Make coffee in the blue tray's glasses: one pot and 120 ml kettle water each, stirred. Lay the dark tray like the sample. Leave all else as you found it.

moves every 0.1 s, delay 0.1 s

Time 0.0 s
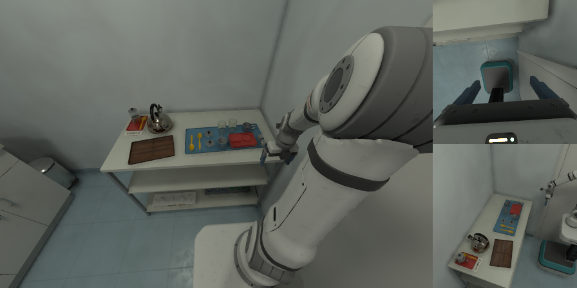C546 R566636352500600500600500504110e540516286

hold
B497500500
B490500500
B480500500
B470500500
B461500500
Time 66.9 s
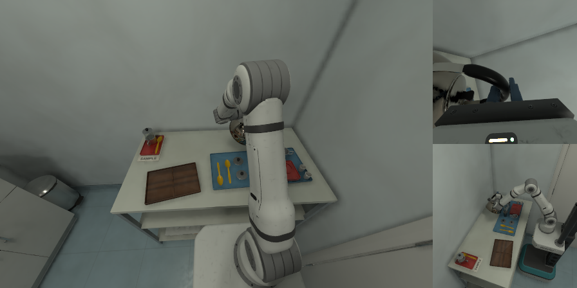C546 R560605417592509539517403484018e520534327

R500504498
hold
hold
hold
hold
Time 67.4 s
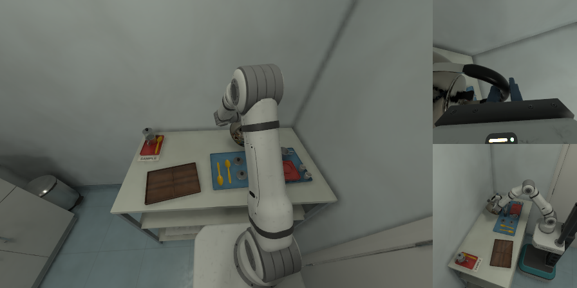C546 R560609418592510537517403484018e520537330

hold
hold
hold
hold
hold
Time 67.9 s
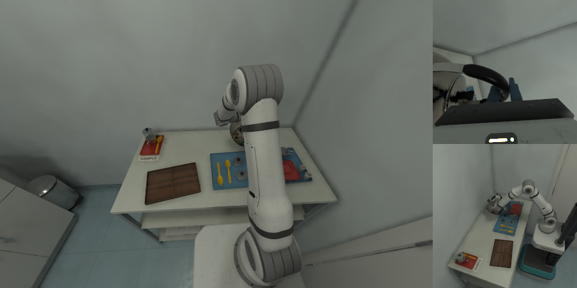C546 R560609418592510537517403484018e520537330

R499497499501500500500
hold
hold
hold
hold
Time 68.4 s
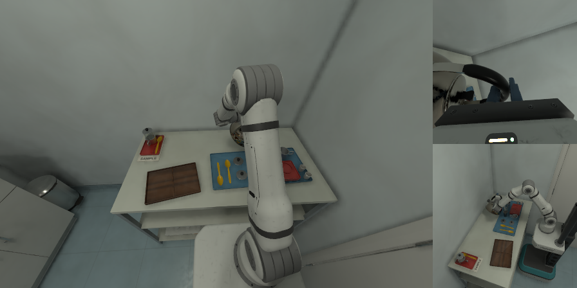C546 R560609418592510537516403484018e520537330

hold
hold
hold
hold
hold
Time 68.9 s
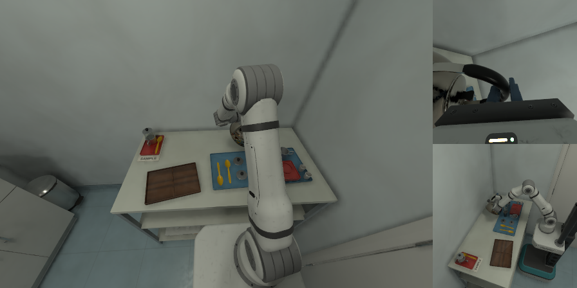C546 R560609418592510537516403484018e520537330

hold
hold
hold
hold
hold
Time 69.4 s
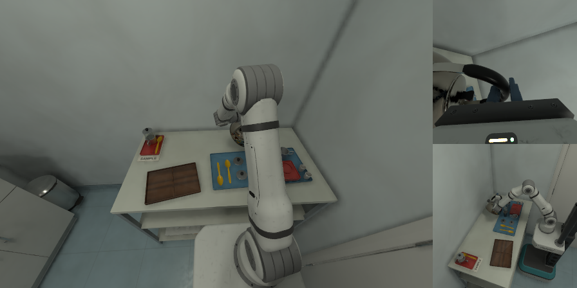C546 R560609418592510537516403484018e520537330

hold
R506500495503500502500
R512502491505500504500
R515503489505500505500
R513502489505499506500
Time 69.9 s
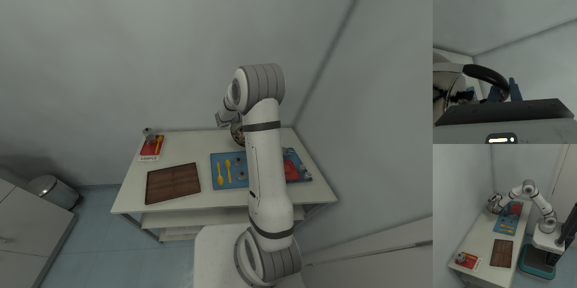C546 R562610416592510538519404481018e521536329

R510500491505499506500
R508498492504500505500
R506497494503501504500
R504497496503501504500
R503497497503500504500
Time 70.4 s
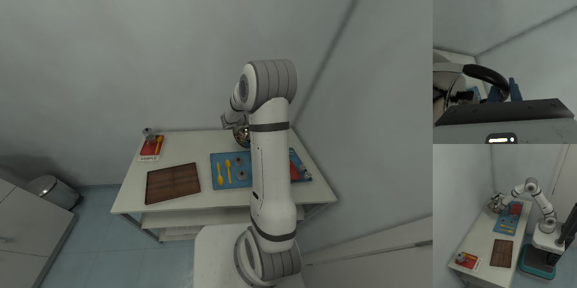C546 R568611412591515539526407475018e524533326

R502498497503500503500
R502497497503500503500
R502497497
R503497496503500503500
R503497496503500503500
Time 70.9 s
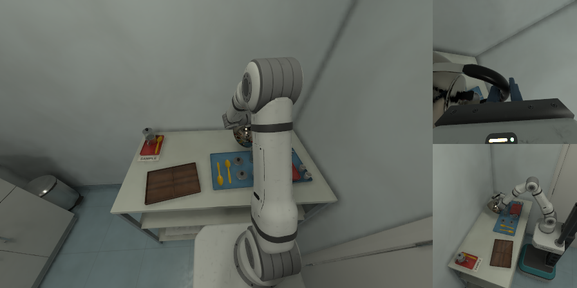C546 R569611411590517540530409472018e525532324

R502497497503500503500
R501497498502500503500
R501498497502500503500
R502497497503500503500
hold
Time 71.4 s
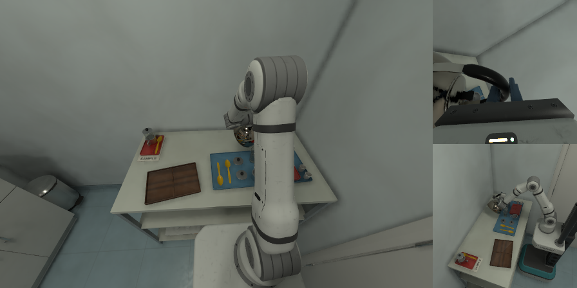C546 R570611410590519540532410471018e526531323

hold
hold
hold
hold
hold
